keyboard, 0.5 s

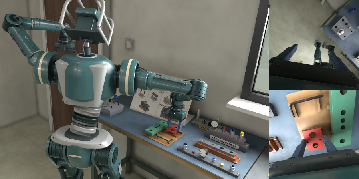R 272 756 1365, 0 100 -1, -78 0 63, 58. L -420 437 1606, 0 100 0, 98 0 -18, 110. Base. Camera 1597, 2 36 93, 100 -5 0

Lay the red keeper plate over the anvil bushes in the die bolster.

R> d61 r58 w10 q27 x10
